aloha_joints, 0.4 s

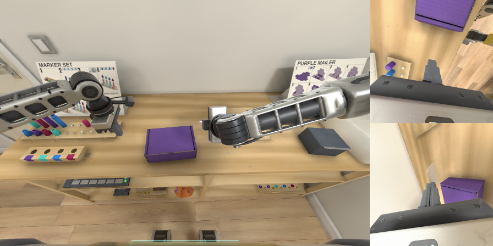R joints 91 35 -115 129 -153 79 16, 445 -98 979, 73 5 -68, -68 -4 -73, 0. L joints 68 59 -75 111 77 -89 -33, 412 260 952, 2 0 -100, -99 -11 -2, 0. Torso joints 470. Base. Head 0 49. Camera 118 0 1341, 66 0 -75, 0 -100 0
[1.180, 1.034, -1.307, 1.938, 1.341, -1.559, -0.580, 0.00, 1.596, 0.608, -2.010, 2.253, -2.674, 1.380, 0.284, 0.00, 0.470, 0.000, 0.000, 0.000, 0.001, 0.848]

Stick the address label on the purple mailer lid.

[1.183, 1.036, -1.305, 1.941, 1.345, -1.562, -0.579, 0.00, 1.521, 0.208, -1.905, 2.089, -2.581, 1.563, 0.367, 0.00, 0.469, 0.000, 0.000, 0.000, 0.001, 0.847]
